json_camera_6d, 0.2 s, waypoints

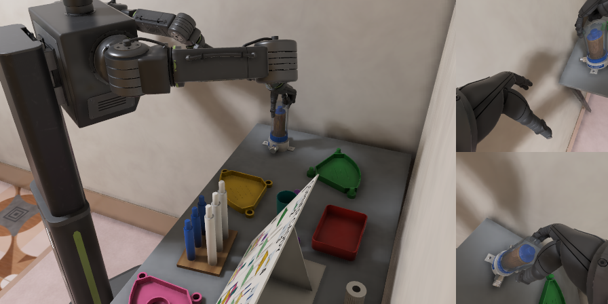R 167 -137 1392, 1 84 54, 60 -44 67, 67, tips 12 0 104, 20 79 105, 5 79 105, -8 33 55, -18 33 49. L -50 -266 1469, 3 83 56, -82 34 -46, 81, tips 13 11 103, 20 -89 104, 5 -89 105, -9 -34 56, -18 -32 50. Base. Camera 810, -3 -83 -55
{"right": {"position": [0.167, -0.137, 1.392], "rotation": [-0.799, -0.317, 0.511, 0.601, -0.439, 0.668], "gripper": 0.067, "thumb": [0.012, 0.000, 0.104], "index": [0.020, 0.079, 0.105], "middle": [0.005, 0.079, 0.105], "ring": [-0.008, 0.033, 0.055], "little": [-0.018, 0.033, 0.049]}, "left": {"position": [-0.050, -0.266, 1.469], "rotation": [0.572, 0.442, -0.691, -0.820, 0.340, -0.461], "gripper": 0.081, "thumb": [0.013, 0.011, 0.103], "index": [0.020, -0.089, 0.104], "middle": [0.005, -0.089, 0.105], "ring": [-0.009, -0.034, 0.056], "little": [-0.018, -0.032, 0.050]}, "base": [0.000, 0.000, 0.000]}

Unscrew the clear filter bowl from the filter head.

{"right": {"position": [0.168, -0.140, 1.393], "rotation": [0.094, -0.557, 0.825, 0.995, 0.033, -0.092], "gripper": 0.067, "thumb": [0.012, -0.001, 0.104], "index": [0.020, 0.080, 0.105], "middle": [0.005, 0.080, 0.105], "ring": [-0.008, 0.033, 0.055], "little": [-0.018, 0.033, 0.050]}, "left": {"position": [-0.051, -0.266, 1.469], "rotation": [0.566, 0.443, -0.695, -0.824, 0.334, -0.458], "gripper": 0.081, "thumb": [0.013, 0.010, 0.103], "index": [0.020, -0.089, 0.104], "middle": [0.005, -0.089, 0.105], "ring": [-0.009, -0.034, 0.055], "little": [-0.017, -0.032, 0.050]}, "base": [0.000, 0.000, 0.000]}
